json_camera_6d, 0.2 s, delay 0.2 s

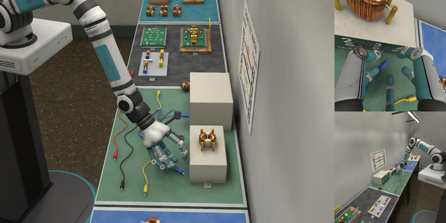R 30 162 1533, 61 78 11, -66 59 -47, 55, tips 0 -36 147, 34 -11 147, 21 29 146, -21 29 147, -34 -11 147. Base. Camera 1037, -1 -83 -55
{"arm": {"position": [0.030, 0.162, 1.533], "rotation": [0.430, -0.215, -0.877, -0.661, 0.586, -0.469], "gripper": 0.055, "thumb": [0.000, -0.036, 0.147], "index": [0.034, -0.011, 0.147], "middle": [0.021, 0.029, 0.146], "ring": [-0.021, 0.029, 0.147], "little": [-0.034, -0.011, 0.147]}, "base": [0.000, 0.000, 0.000]}

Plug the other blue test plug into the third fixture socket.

{"arm": {"position": [0.030, 0.163, 1.535], "rotation": [0.408, -0.215, -0.887, -0.681, 0.576, -0.452], "gripper": 0.047, "thumb": [0.000, -0.031, 0.147], "index": [0.030, -0.010, 0.147], "middle": [0.018, 0.025, 0.146], "ring": [-0.018, 0.025, 0.147], "little": [-0.029, -0.010, 0.147]}, "base": [0.000, 0.000, 0.000]}
